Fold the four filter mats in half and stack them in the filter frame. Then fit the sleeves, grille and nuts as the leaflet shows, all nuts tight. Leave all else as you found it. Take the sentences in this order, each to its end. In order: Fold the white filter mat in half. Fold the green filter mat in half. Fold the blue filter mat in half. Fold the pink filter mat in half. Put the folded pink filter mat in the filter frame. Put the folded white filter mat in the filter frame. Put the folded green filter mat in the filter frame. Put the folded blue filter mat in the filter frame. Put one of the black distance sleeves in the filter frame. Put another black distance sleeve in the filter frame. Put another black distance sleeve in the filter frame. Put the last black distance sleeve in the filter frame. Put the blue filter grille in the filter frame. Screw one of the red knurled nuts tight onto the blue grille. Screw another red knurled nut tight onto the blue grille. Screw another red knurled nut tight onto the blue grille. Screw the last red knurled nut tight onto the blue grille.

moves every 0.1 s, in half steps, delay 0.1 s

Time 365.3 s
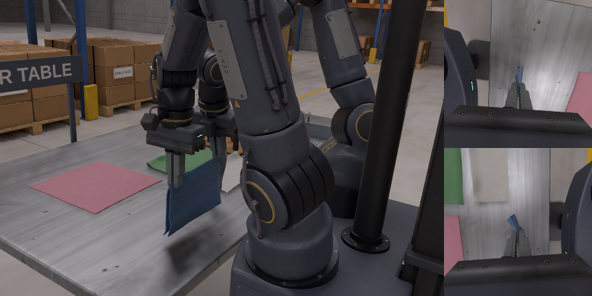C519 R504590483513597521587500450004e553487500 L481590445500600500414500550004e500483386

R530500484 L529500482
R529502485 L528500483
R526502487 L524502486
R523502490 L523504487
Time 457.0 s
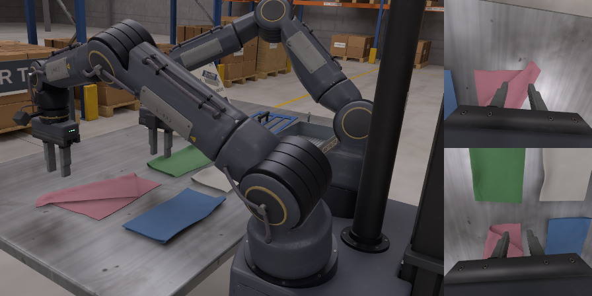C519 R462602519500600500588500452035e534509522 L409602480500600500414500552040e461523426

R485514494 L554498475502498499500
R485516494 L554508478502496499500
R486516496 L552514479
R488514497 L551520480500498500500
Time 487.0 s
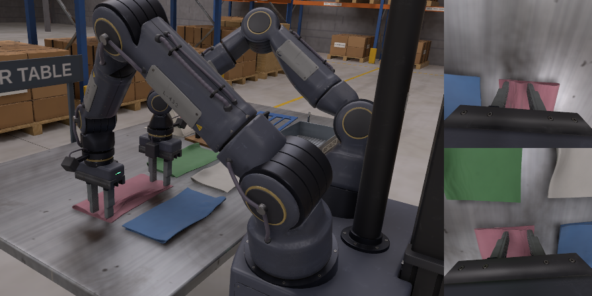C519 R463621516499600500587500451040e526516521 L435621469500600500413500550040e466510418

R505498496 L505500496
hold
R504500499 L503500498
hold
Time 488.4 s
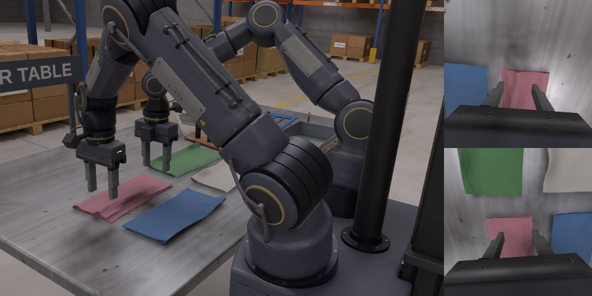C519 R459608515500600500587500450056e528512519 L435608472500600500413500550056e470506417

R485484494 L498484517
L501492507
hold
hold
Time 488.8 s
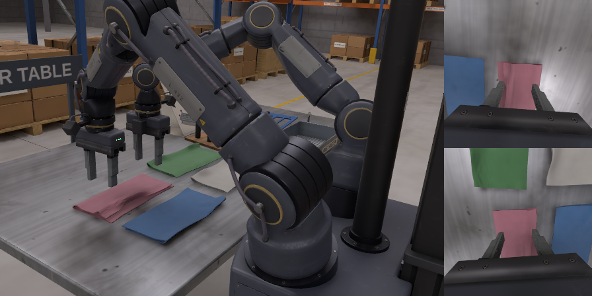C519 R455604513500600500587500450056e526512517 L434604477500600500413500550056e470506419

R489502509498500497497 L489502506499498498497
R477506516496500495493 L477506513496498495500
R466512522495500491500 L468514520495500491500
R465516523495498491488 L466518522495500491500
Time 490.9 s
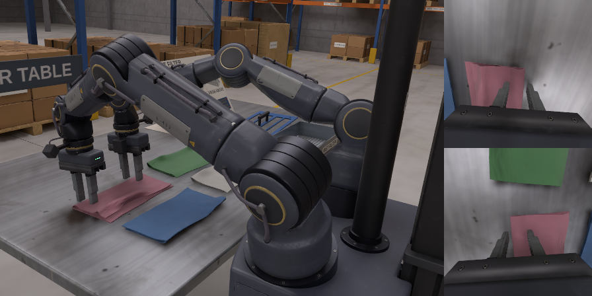C519 R443621521511599494587488452034e511537516 L422621484510599494413512549034e460529432

R502502499500500500494 L503500498500500500496
R504500499 L503500498
R504500499500500500497 L504500499500500500495
R506498498501500502500 L506500498501500502500
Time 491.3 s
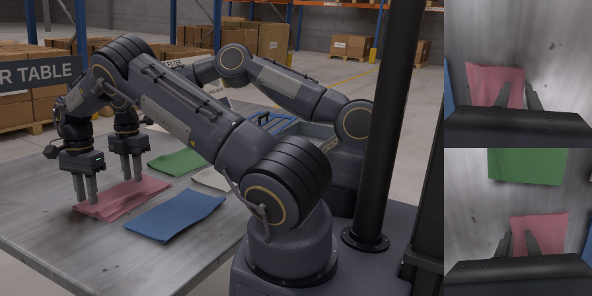C519 R443622521511599494587488452028e511537517 L423622484510599494413512549030e460529431

R506498498502500506497 L506498498504500505497
R506498498506500511500 L505498496506500511500
R506498498508500514497 L505498496507500515497
R505496496511500517500 L506496498509500518500
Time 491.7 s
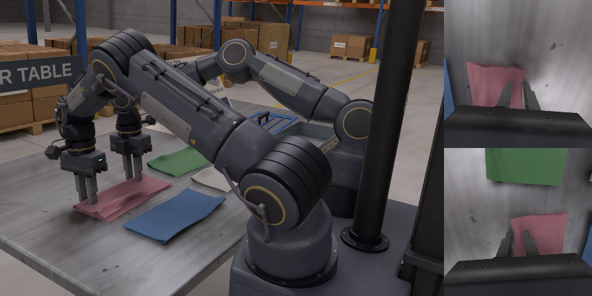C519 R444622521507600496587492452023e513534517 L423622483507600496413508549023e461526430

R505496496510500520497 L506496498512500519496
R506496498510500520500 L505496496512500519500
R506496498509500518497 L505496496509500518497
R506498498506500513500 L505498496506500513500
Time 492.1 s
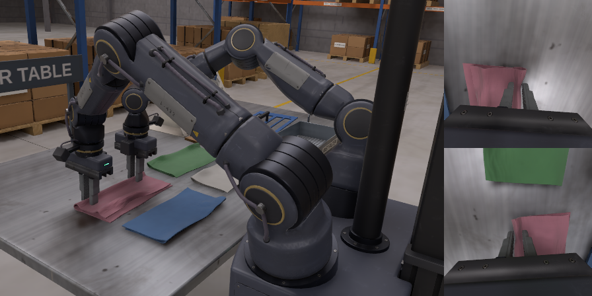C519 R445621520494600504587507452017e518525518 L424621483494600504413493549017e464518427

R504498499505500509496 L504498499505500509496
R503500498 L503500498
R503500498499500498497 L503500498499500498497
R504502499497500492500 L505502496497500492500
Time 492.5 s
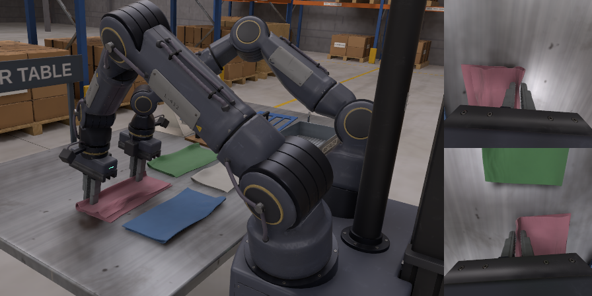C519 R445621520487599507587515452010e520521517 L425620483487599508414485549011e466514426

R506502498494500489497 L505502496494500489497
R506502498493500488500 L505502496493500488500
R506502498493500488500 L506502498493500488500
R506502498494500489500 L505502496493500488500
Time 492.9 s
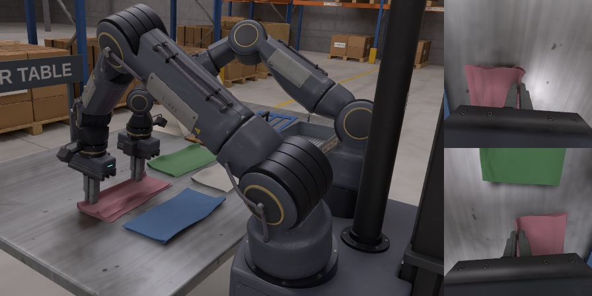C519 R446621519493600504587507452005e518524518 L425621482493600504413492549005e465517426

R506500498495500491500 L505502496494500489500
R504500499498500494500
hold
R503500498 L502500499
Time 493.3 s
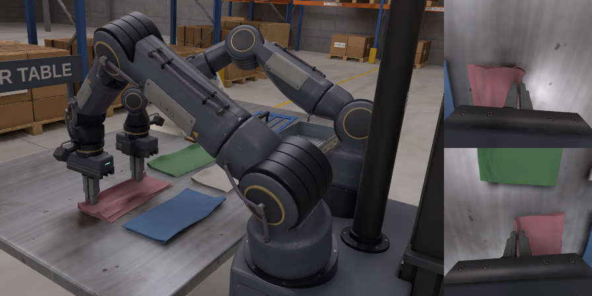C519 R446621519499600500588501452005e517527518 L426621482499600501413499549005e463519427

hold
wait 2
R503500500499500498500
hold
hold
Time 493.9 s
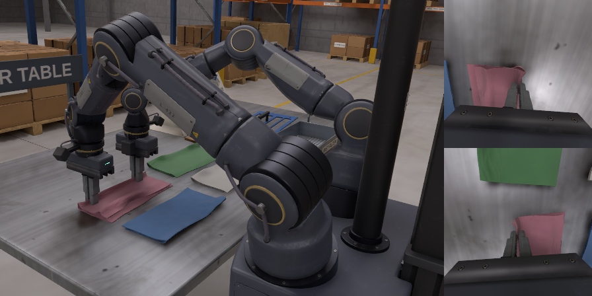C519 R446621519500600500588500452005e517527518 L426621482500600501413499549005e463520427

hold
R504492499 L503492498499498498500
R506482498 L505482496
R506474498 L506474495
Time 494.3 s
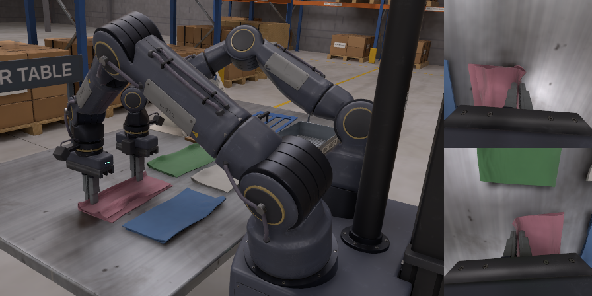C519 R447620519500600500588500452005e517527518 L426620482500600500413500549005e463519427

R506470495501502502500 L508472497
R509470495 L508468497
R510468497 L509468495
R513466494 L512466493
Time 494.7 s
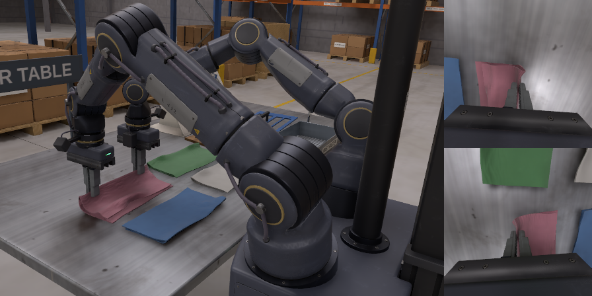C519 R448614518500600500587501451005e519522518 L427614481500600500413500549005e465516425

R514464492 L515466490
R517466489 L517466489497500500500
R520464490 L518464491
R521462488 L520462490
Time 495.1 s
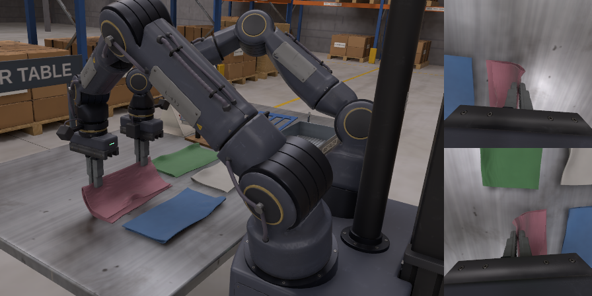C519 R451607517500600500587501451005e522517517 L430607480500600499413501549005e467511423

R521462488 L521460488
R523462487 L524460486
R524460486500500497500 L526462487
R529460485 L529460485
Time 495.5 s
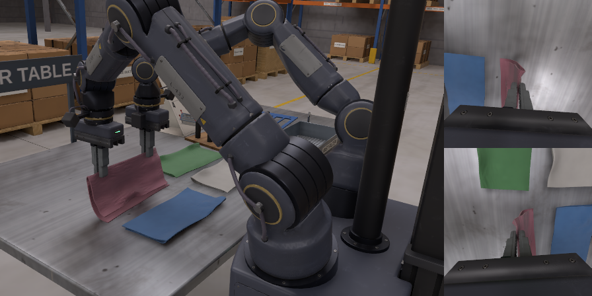C519 R455600514500600501587501451005e527511517 L434600477500600499413501549005e471505419

R530460484 L529458485
R532460482 L530460484
R532460482 L534462481
R535464480 L535464480
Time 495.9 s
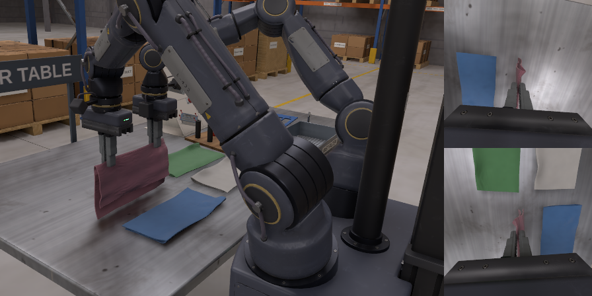C519 R461592511500600501587500451005e533505516 L440591474500600499413500549005e476500414

R535466480 L536464481
R537466479 L538466480
R539466479 L539466479
R543468477 L541468478
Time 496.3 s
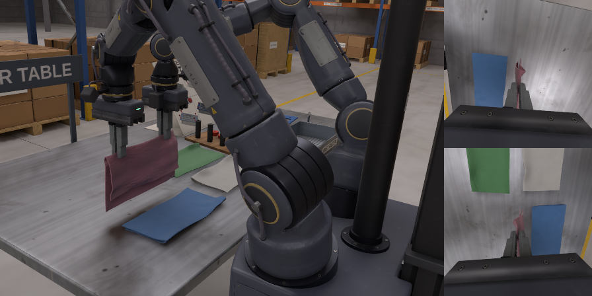C519 R468585507500600501587500451005e540499514 L447584470500600499413501549005e481494409

R543468477 L543468477
R543472477 L543470477
R543474477 L543472477
R543476477 L543476477
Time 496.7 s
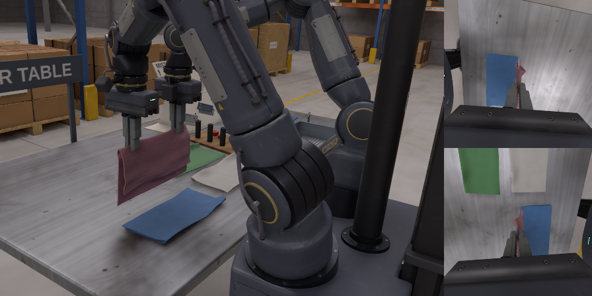C519 R477578502500600501587500451005e548493513 L456578466500600499413500549005e487489402

R543478477 L543478477
R543480477 L543480477
R540484476 L541484478
R540486476 L541486478
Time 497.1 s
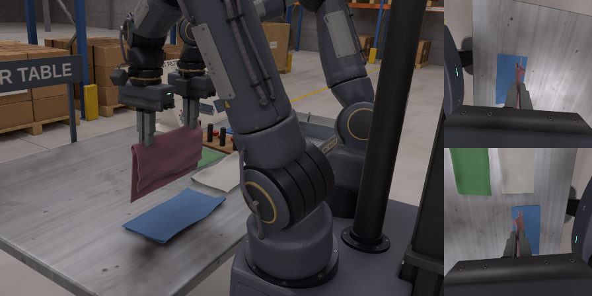C519 R485574497500600501587500451005e556489511 L464574461500600499413500549005e493486395

R541486478 L541486478
R541486478 L539486479
R539488479 L539486479
R537490479 L537488479
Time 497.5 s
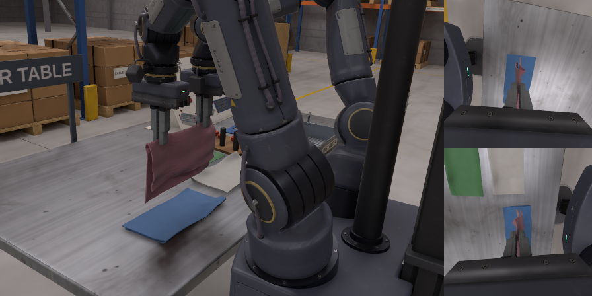C519 R493572493500600501587500451005e564486509 L472571456500600499413501549005e498484389

R537490479 L537490479
R535490480 L536492481
R534492481 L535492483
R532494482 L532494482
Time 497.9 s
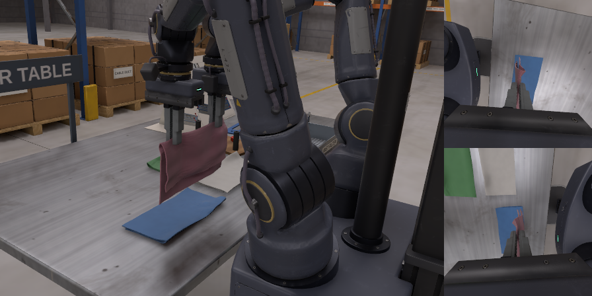C519 R500570489500600501587500451005e570484508 L480569452500600499413501549005e502483384

R532494482 L530494484
R529494485 L530494484
R527496486 L528496483
R524498486 L524498486
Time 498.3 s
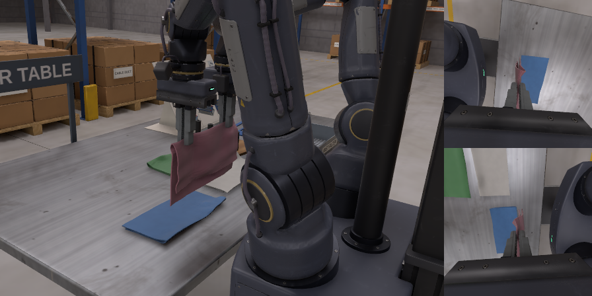C519 R506569486500600501587500451005e576483507 L486568449500600499413500549005e505483380

R523498487 L521498488
R514498492 L514498492
hold
hold
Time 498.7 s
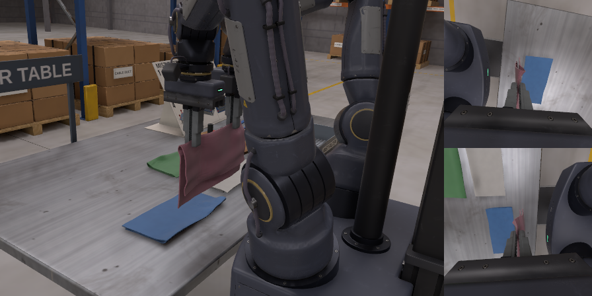C519 R510569484500600501587500451005e579483506 L489568447500600499413501549005e507483377

hold
hold
hold
hold
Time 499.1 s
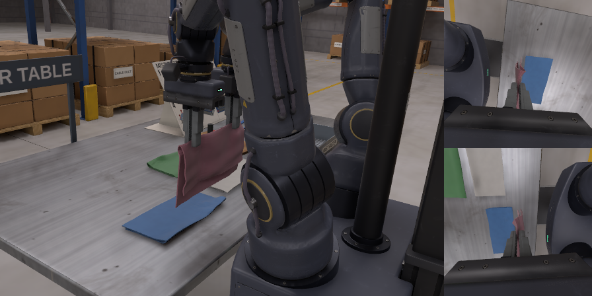C519 R509569484501600501587500451005e579483506 L489568447500600499413501549005e507483377

hold
hold
hold
hold
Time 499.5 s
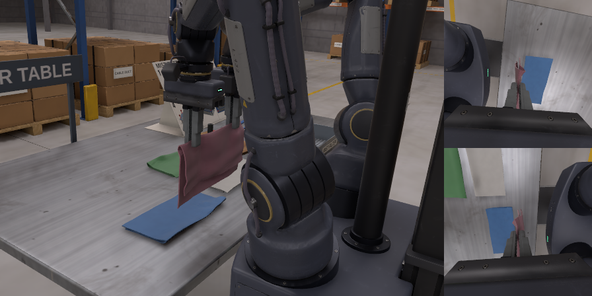C519 R509569484501600501587500451005e579483506 L489568447500600499413501549005e507483377

hold
hold
hold
hold
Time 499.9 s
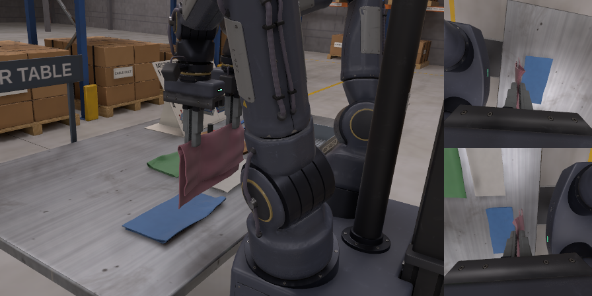C519 R509569484501600501587500451005e579483506 L489568447500600499413501549005e507483377

hold
hold
hold
hold
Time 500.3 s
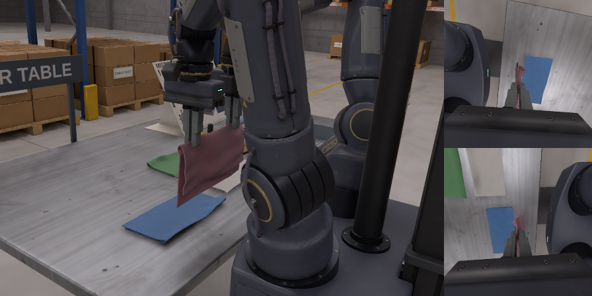C519 R509569484501600501587500451005e579483506 L489568447500600499413501549005e507483377

hold
hold
hold
hold
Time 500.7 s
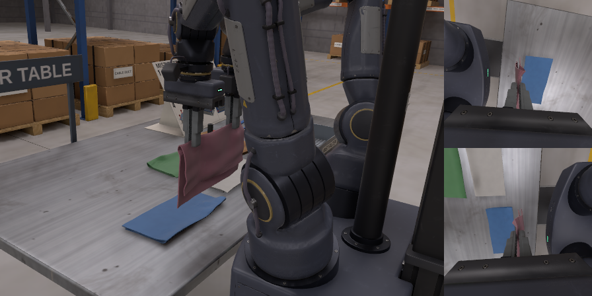C519 R509569484501600501587500451005e579483506 L489568447500600499413501549005e507483377

hold
hold
hold
hold
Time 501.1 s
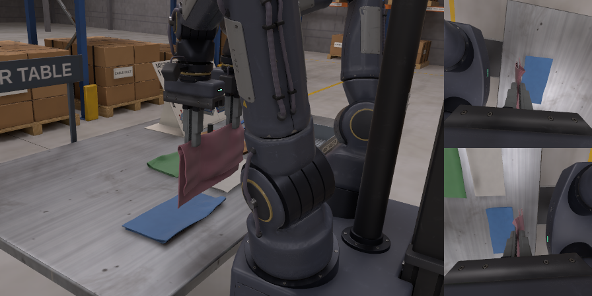C519 R509569484501600501587500451005e579483506 L489568447500600499413501549005e507483377

hold
B500499500
B500494500
B500488500
B500480500
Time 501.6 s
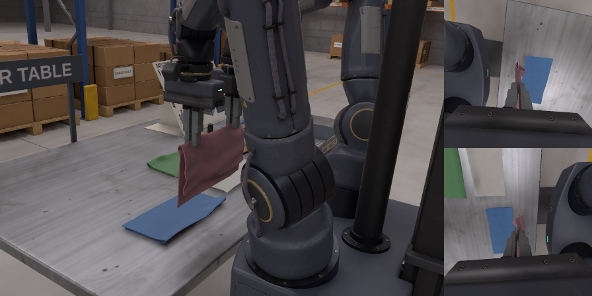C519 R510569484501600501587500451005e579483507 L489568448500600499413501549005e508483377

R505500503498500501500 L505498503 B500473500
B500466500
B500460500
R503498500 B500454500
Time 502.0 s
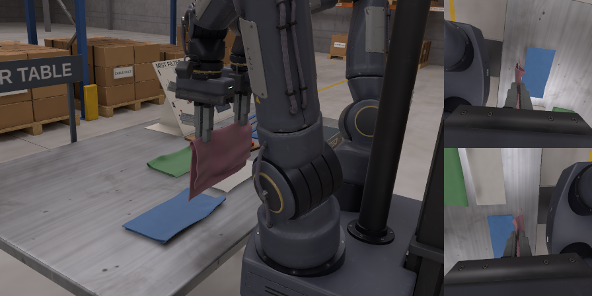C519 R516569493500600500587500451005e585483516 L495568457500600499413501549005e514483386

B500447500
B500443500
B500439500
B500435500
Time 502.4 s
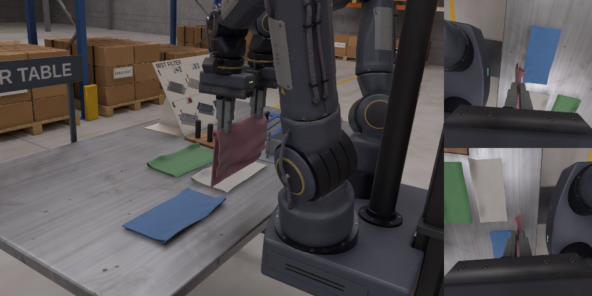C519 R527569511500600500587500451005e597483534 L506568475500600499413501549005e525483404

B500431500
B500429500
B500427500
B500426500
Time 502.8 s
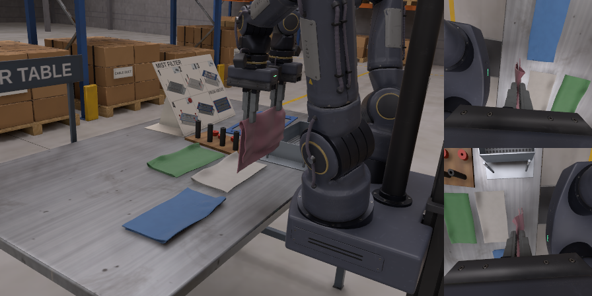C519 R542569535500600500587500451005e612483558 L522568499500600499413501549005e540483428

B500425500
B500425500
B500427500
B500427500
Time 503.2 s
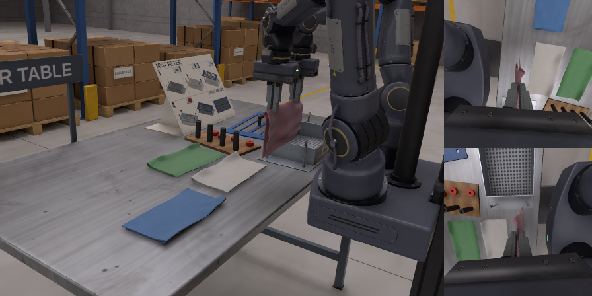C519 R560569562500600500587500451005e629483584 L539568525500600499413501549005e557483455

B501428500
B501430500
B500434500
B500438500
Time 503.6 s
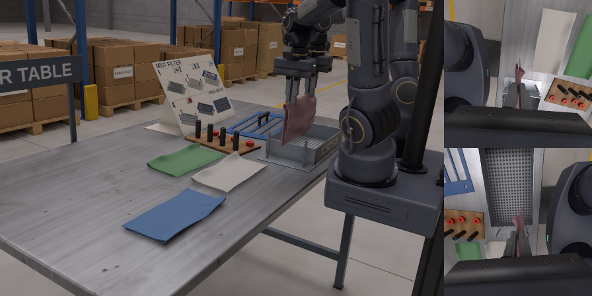C519 R575569587500600500587500451005e645483609 L555568551500600499413501549005e573483480

B500444500
B500450500
B500456500
B500462500
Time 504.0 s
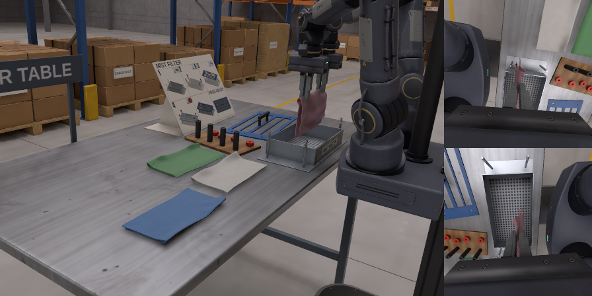C519 R589569607500600500587500451005e658483630 L568568571500600499413501549005e586483500

B500467500
B500474500
B500481500
B500489500
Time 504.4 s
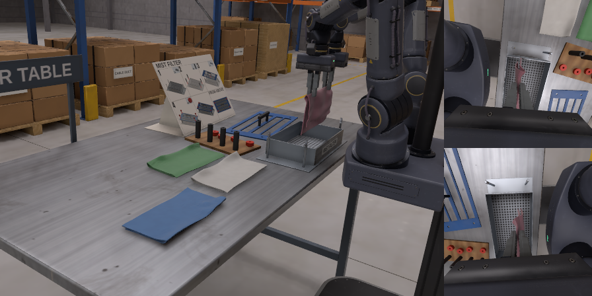C519 R596569619500600500587500451005e666483642 L576568583500600499413501549005e594483512

hold
hold
hold
hold
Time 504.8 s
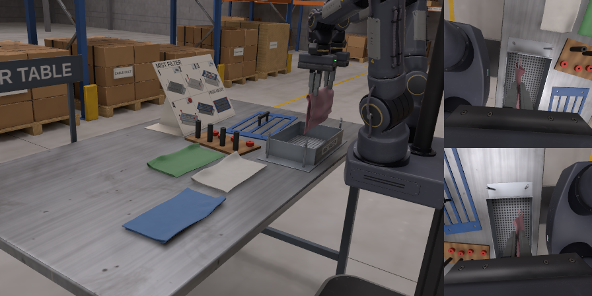C519 R598569621500600500587500451005e667483644 L577568585500600499413501549005e595483514

hold
hold
hold
hold
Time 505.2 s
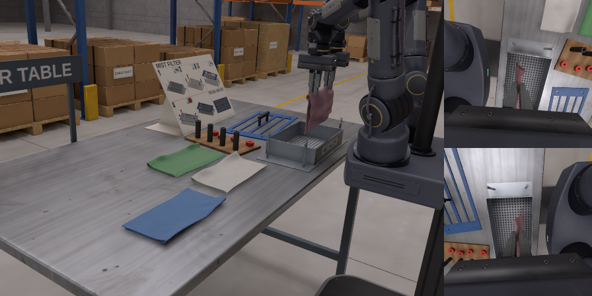C519 R597569621500600500587500451005e667483644 L577568585500600499413501549005e595483514

hold
hold
R506502498 L506502498
R510506497500502500500 L509506495500502500500
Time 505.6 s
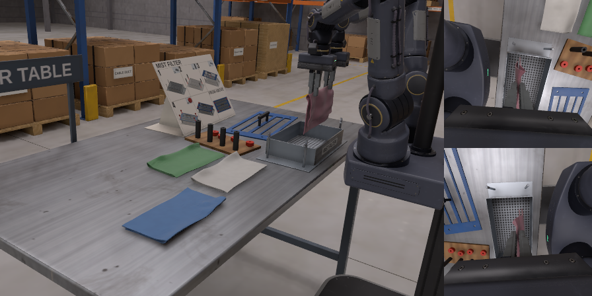C519 R597569621500600500587500451005e667483644 L577568585500600499413501549005e595483514

R513508494 L511510494
R515508493500502500500 L511510494500502500500
R515508493500502500500 L512510496502502499500
R513510494500502500500 L512512496503504500500
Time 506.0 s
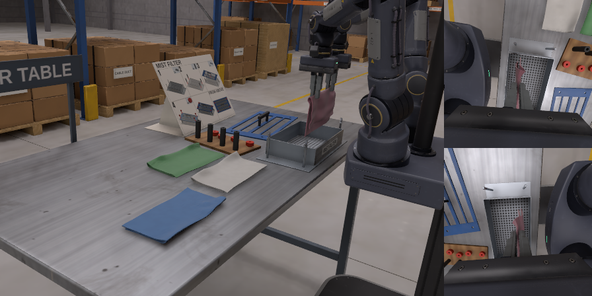C519 R600570620500600500587500450005e668483644 L578570584500600499413501550005e596483514

R513512494500502500500 L511514494
R513512494500504500500 L511512494500502500500
R516514495 L512514496500502500500
R516514495 L512516496500504500500
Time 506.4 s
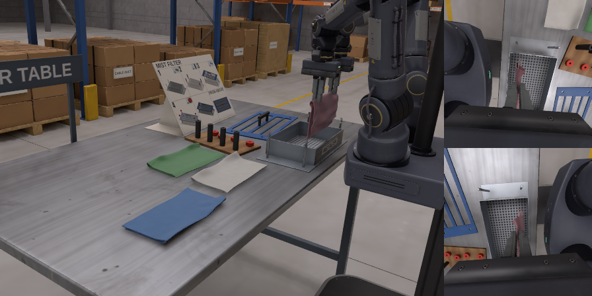C519 R602573619500600500586500448005e669483643 L580573583500600500414500551005e596483513

R513514494500502500500 L512516496
R511514494 L509516495
R511518494500502500500 L508518497500502500500
R509518495 L506520495
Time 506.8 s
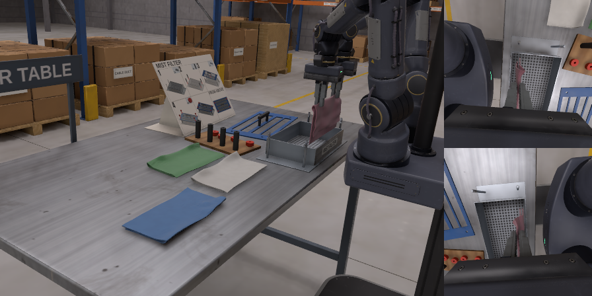C519 R605576618500600500585500447005e670483643 L582577582500600500415500553005e596483514

R506518498 L505520496
R506520498 L503520498
R504522499499502498500 L504522499
R504522499 L504522499499500498500
